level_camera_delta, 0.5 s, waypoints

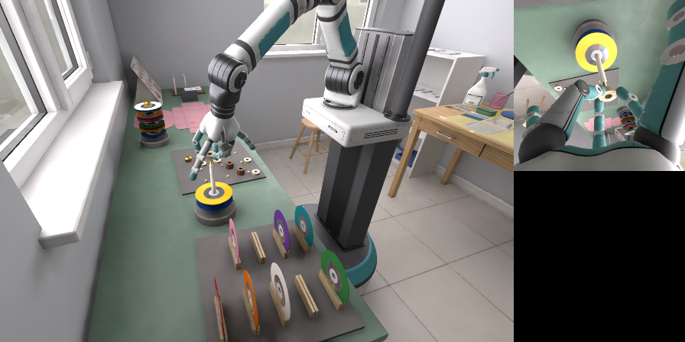R -112 375 657, -19 97 17, -72 -26 64, 35, tips 0 3 140, 109 -35 131, 23 29 147, -22 29 147, -112 -37 129. Base. Camera 606, 1 54 84, 100 -2 0

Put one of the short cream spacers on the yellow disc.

R501578502502500508498i502499498m498500500r502500500l500500500 B500500500
